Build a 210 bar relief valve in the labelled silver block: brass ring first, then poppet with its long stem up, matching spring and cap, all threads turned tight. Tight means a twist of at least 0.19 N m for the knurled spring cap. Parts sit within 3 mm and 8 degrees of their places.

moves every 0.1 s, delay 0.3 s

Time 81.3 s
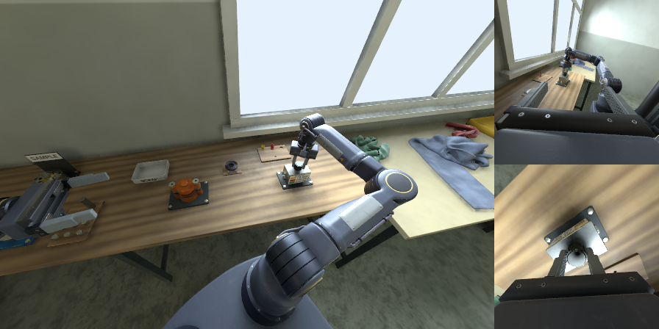C546 R565641383500600500408500539037e603591315 L421574300592507539540488409110e399545210

R500499499500556500500
R500499499500556500500
R500499499500557500500
R500499499500556500500
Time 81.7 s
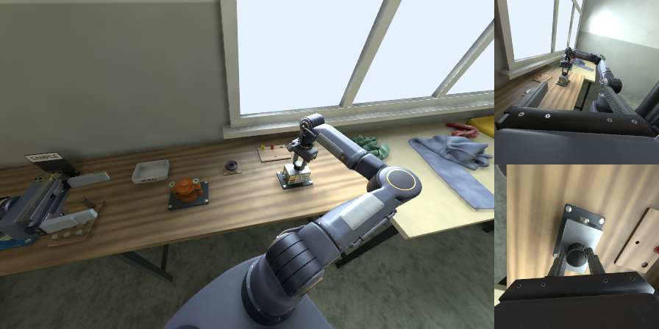C546 R565641383500600500460500592037e602586314 L421574300592507539540488409110e399545210

R500499499500555500500
R500499499500555500500
R500499499500557500500e494483497
R500499498500556500500
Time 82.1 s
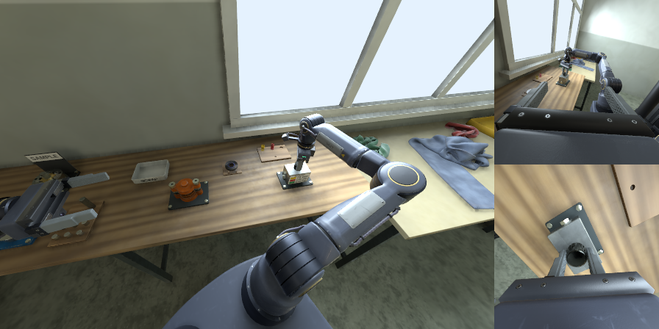C546 R565641383500600500541500591037e601581313 L421574300592507539540488409110e399545210

R500499498500555500500
R500499498500557500500
R500499498500555500500
R500499499500555500500
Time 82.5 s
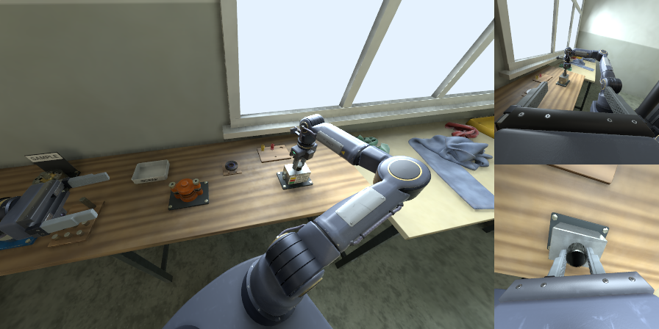C546 R565641383500600500595500531037e598575312 L421575300592507539540488409110e399545210

R500499499500556500500e490484499
R500499499500555500500
R500499498500556500500
R500499498500556500500
